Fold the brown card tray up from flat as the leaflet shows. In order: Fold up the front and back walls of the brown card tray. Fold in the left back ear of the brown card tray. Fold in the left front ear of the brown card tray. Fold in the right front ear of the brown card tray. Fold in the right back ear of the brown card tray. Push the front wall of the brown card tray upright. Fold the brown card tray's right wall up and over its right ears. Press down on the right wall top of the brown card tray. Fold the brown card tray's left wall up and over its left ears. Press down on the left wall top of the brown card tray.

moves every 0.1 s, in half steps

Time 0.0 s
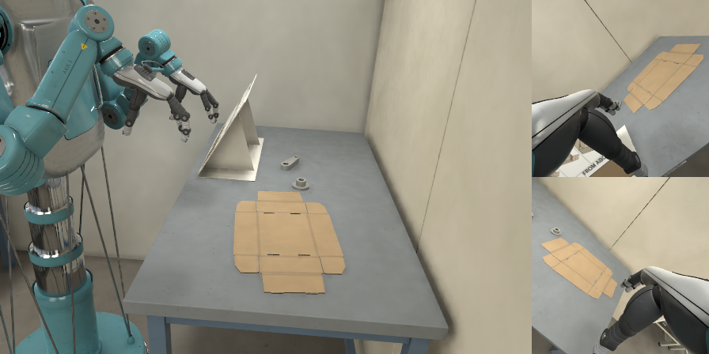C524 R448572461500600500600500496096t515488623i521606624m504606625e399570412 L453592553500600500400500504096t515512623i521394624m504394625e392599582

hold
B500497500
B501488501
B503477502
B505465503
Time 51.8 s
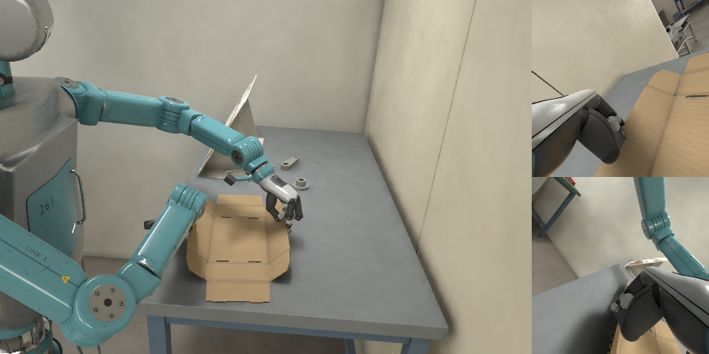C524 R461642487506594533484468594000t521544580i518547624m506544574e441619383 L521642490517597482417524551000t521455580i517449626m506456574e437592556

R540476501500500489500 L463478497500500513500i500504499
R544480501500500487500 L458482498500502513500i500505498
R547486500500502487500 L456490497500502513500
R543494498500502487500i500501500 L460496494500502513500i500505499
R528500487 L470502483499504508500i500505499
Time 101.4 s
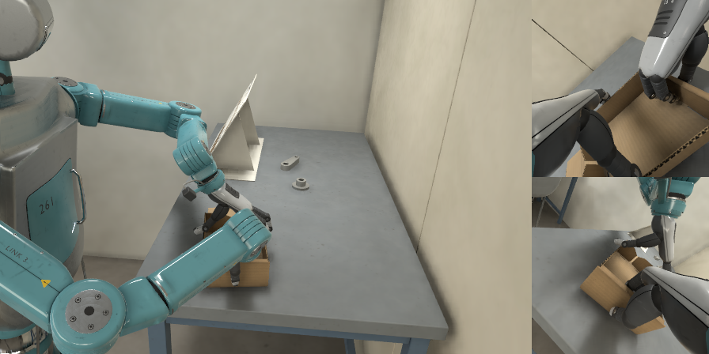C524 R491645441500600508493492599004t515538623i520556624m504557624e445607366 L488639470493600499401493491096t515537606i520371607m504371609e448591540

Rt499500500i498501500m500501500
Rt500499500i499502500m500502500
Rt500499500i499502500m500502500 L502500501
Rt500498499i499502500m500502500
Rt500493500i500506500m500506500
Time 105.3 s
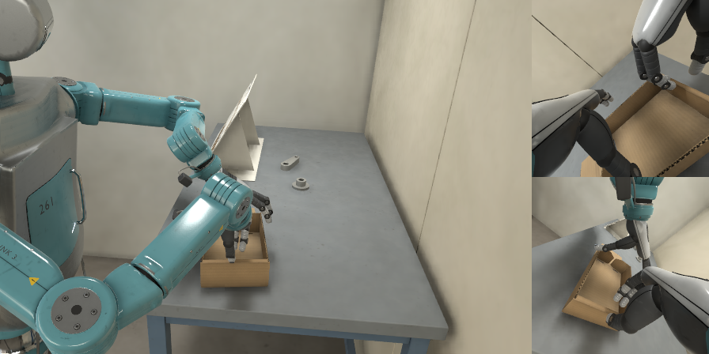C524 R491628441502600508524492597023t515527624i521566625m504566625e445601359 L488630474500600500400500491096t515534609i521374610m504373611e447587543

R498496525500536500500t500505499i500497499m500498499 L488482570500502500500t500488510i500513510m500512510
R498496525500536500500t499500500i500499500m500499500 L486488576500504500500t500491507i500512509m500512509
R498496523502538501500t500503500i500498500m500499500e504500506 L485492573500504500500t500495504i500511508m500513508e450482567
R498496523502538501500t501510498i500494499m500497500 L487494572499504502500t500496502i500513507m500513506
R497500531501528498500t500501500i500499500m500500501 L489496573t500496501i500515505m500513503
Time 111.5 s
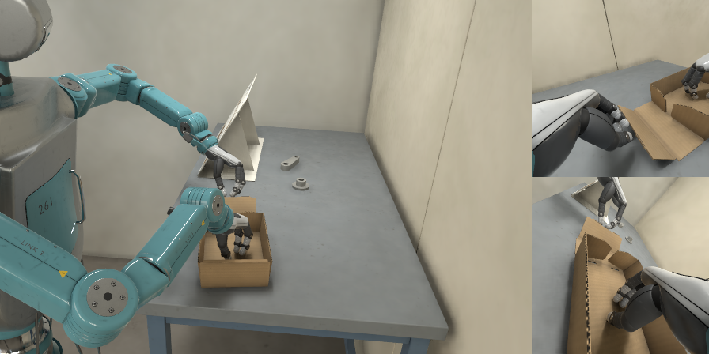C524 R489646466506600507556491582021t515529624i521565626m504565626e445612377 L481638526505587451400505499009t515465624i522442625m504441625e393577582

L499526508516502502500
L499538515527502503500
L498540516534502506500
L500536513538502505500i500498501
L501526509539500503500e525508494
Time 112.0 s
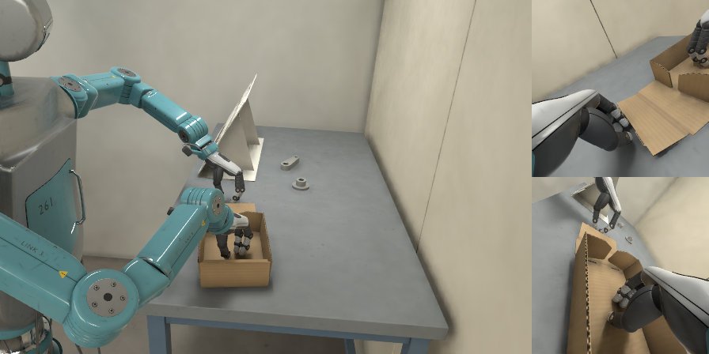C524 R489646466506600507556491582021t516529624i521565626m504565626e445612377 L481646531502597476400502502010t515465624i521439626m504441625e396579582

L501518503539500503500i500501500e532504492
L504510495539500503500e540510489
L504508489530500504500
L503506484
L504506489496500501500
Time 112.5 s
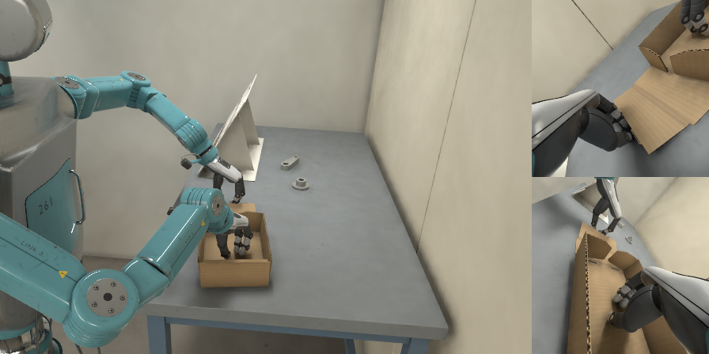C524 R489646466506600507556491582021t516529624i521565626m504565626e445612377 L481648530500600500400500501009t514465624i521441625m504441625e404581579

Rt502500501 L501506496477500498500t501501500
L500506500465500498500
L501504503461502497500
L501504504459502496500m500499501
L501504504458500498500
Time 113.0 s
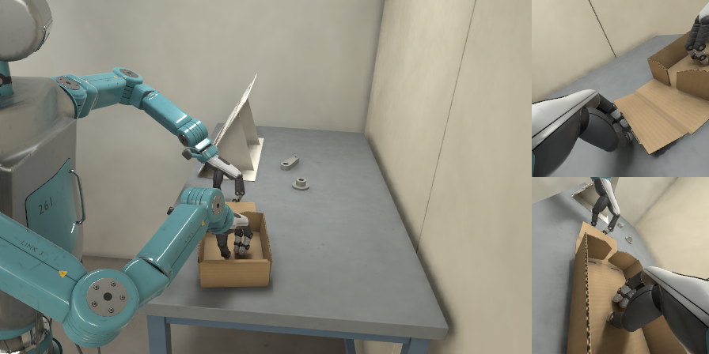C524 R489646466506600507556491582021t515529624i521565626m504565626e445612377 L481647529503595470400503501009t515466624i521441625m504442624e398579581

L501504504460500499500m500498502
L501504504460500499500
L500504506463500497500m499497502
L502506507469498497500m499497502
L504506506472498496500
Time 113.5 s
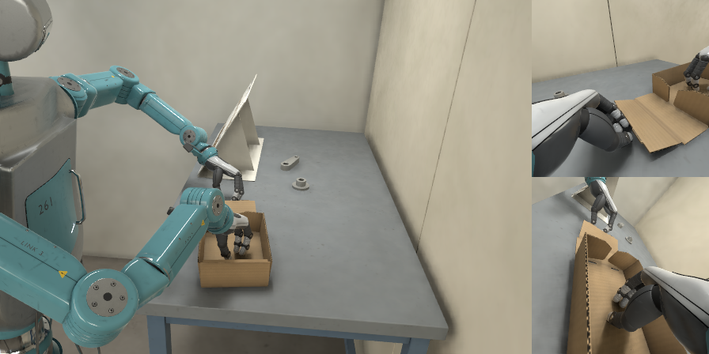C524 R489646466506600507556491582021t515529624i521565626m504565626e445612377 L480646529504581442400506500009t515466624i521441626m504442625e394579582

L504506506471498498500m500497502
L504506506473498499500m500496502
L505504504482498498500
hold
hold
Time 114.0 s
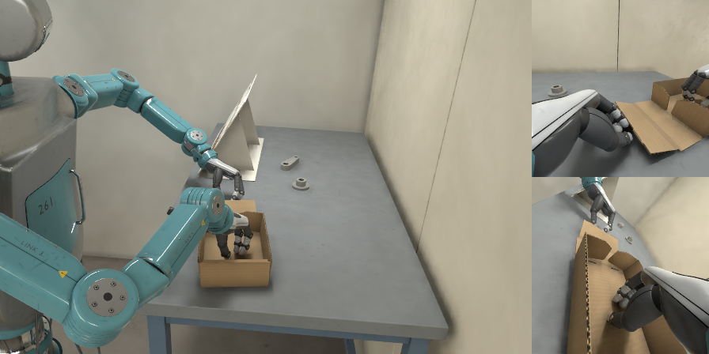C524 R489646466506600507556491582021t515529624i521565626m504565626e445612377 L481646529506571430400507499010t515466624i521441626m504440626e394581582

hold
L503490497496500501500
L503476491
L505464485m500501500
Rt502500500 L506460479503500499500i499501500m500502499
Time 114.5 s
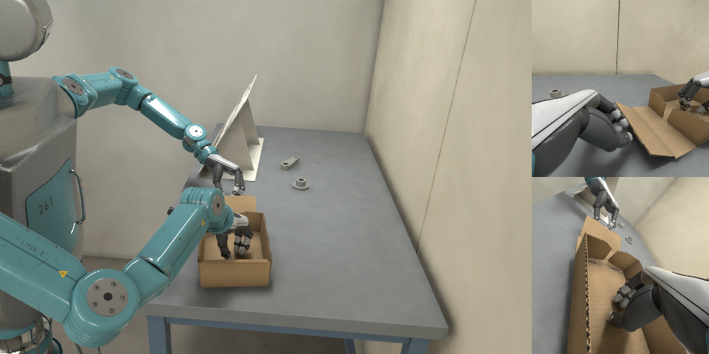C524 R489646466506600507556491582021t515529625i521565626m504565626e445612377 L481640526506570429400507499011t515466624i521441625m504439627e393580582

L506460472506500500500
L505460468508500501500
L506462466512500502500
L505466468513502500500t500503500i501496500m500498500
L504472472512508491500i501495500
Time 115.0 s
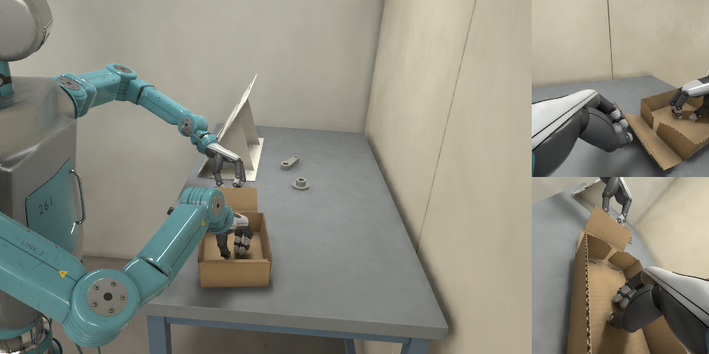C524 R489646466506600507556491582021t515529624i521565626m504565626e445612377 L481631519506576436400508501012t515467624i521441625m504439626e393577582

L501480475510516483500i501495500
L502484477509522476500t500503500i501493500m500497500
L502486477509524476500
L503490480509524476500t500504500i500493500m500496499
Rt502500501 L503492480509524476500i500494500
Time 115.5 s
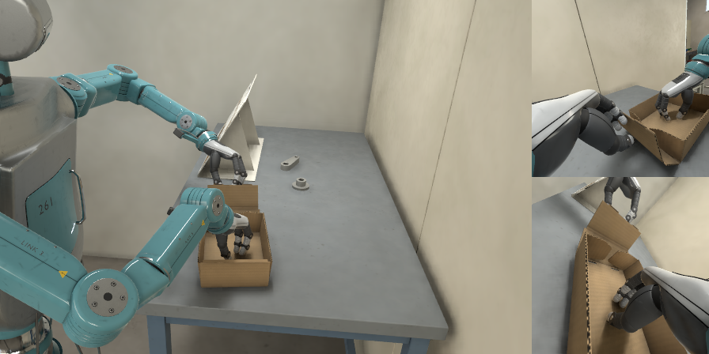C524 R489646466506600507556491582021t515529624i521565626m504565626e445612377 L481626513510580441406528522022t515472624i521434625m504435625e394577582

L502496482509524476500t500504500i500493501m500496500
L505498480509524476500t500503500i500493501m500496500
L505500480509524476500t500504500i500493500m500496500
L505502480509524474500i500494500m500497500
Rt502499501 L504504482511522474500t500504500i500494500m500497500
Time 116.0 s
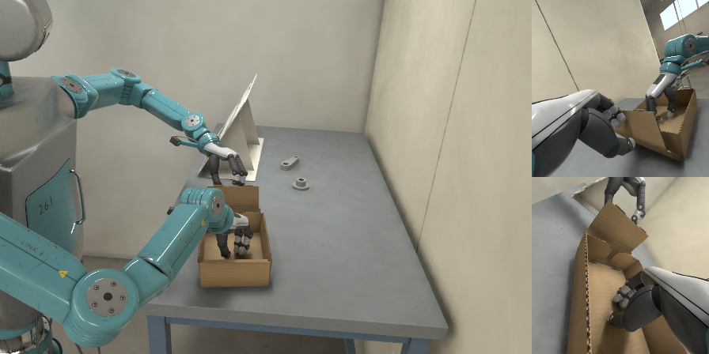C524 R489646466506600507556491582021t515529624i521565626m504565626e445612377 L482626508517582445422545543034t515476624i521425625m504430625e397580581

L506504483511522476500t500504500i500495500m500496500
L506504483509524476500t500504500i500496500
L506506483509524476500t500504500i500496501m500496500
L508508484511524476500t500504500i500496501
L509506482511524476500t500504500m500496500
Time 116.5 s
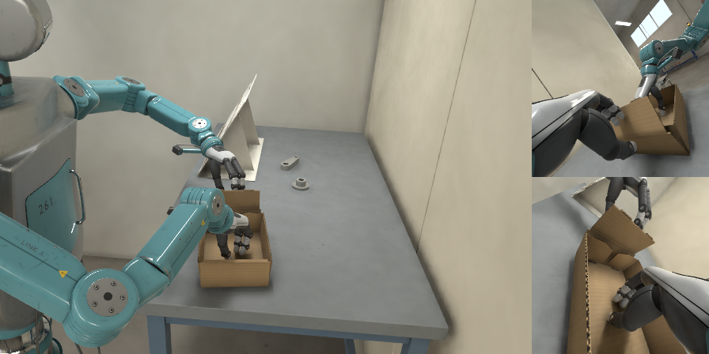C524 R489646466506600507556491582021t515529625i521565626m504565626e445612377 L483626504524582448444556562046t515482624i521419626m504424625e400585580

L510506484509524476500i500498500
L508508484509522476500
Rt502499500 L506506489505514485500
Li501501500
hold
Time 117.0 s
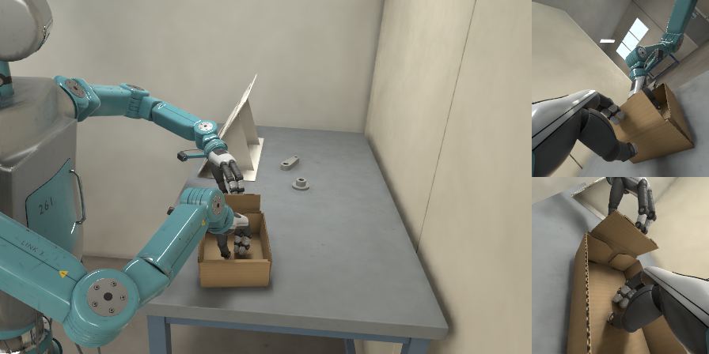C524 R489646466506600507556491582021t515529624i521565626m504565626e445612377 L484627501529581448461559570049t515484624i521418625m504422625e403590578

Li501502500
Li500502500
Li500502500
Li500502500
L501504503
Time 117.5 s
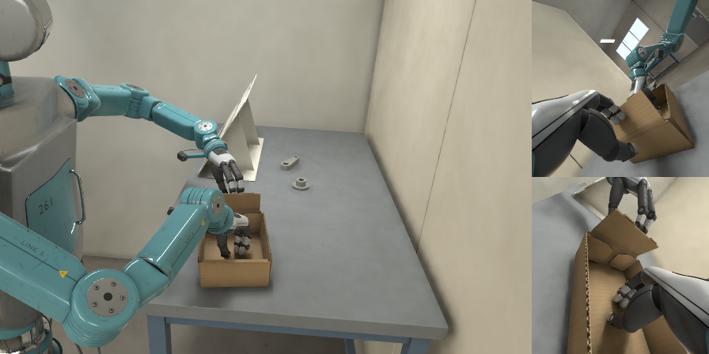C524 R489646466506600507556491582021t515529624i521565626m504565626e445612377 L484627501528581448461559570048t515484624i521421625m504422625e403590578

Li500501500
L504504501
Rt502499501
hold
L502502501
L506508494500504500500t501501500i500499500m500499500
